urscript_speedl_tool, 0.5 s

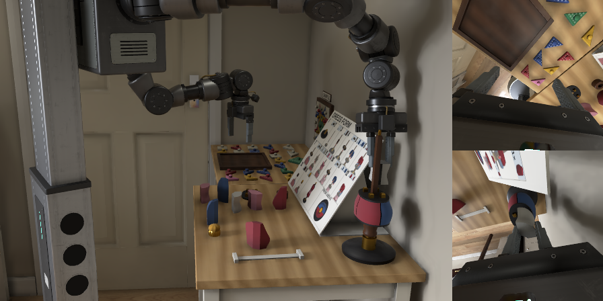R 375 328 1102, 0 97 -24, 100 1 6, 30. L 54 414 1724, 0 100 0, 53 0 -85, 110. Base. Camera 556, 0 26 96, 100 -1 0

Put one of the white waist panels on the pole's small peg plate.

speedl(in_tool([0.004, 0.000, 0.025, 0.00, 0.00, -0.01]), a=5) # right
rq_move(195) # right
speedl(in_tool([0.000, 0.000, 0.000, 0.00, 0.00, 0.00]), a=5) # left
rq_move(0) # left
set_base([0.000, 0.000, 0.000])
